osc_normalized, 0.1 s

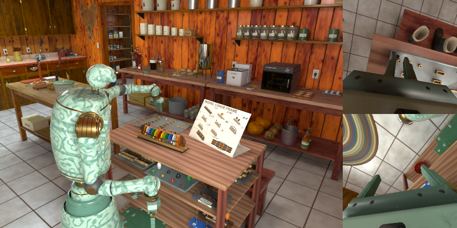R 372 -295 617, 0 0 -100, 0 100 0, 110. L 523 686 874, 24 24 -94, 71 -71 0, 20. Base. Camera 307 -1350 1569, 15 93 -34, 99 -15 0

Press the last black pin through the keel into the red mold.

[0.000, 0.000, 0.000, 0.000, 0.000, 0.000, -1.00, -0.003, 0.005, -0.019, 0.000, 0.000, 0.000, 0.64, 0.000, 0.000, 0.000]
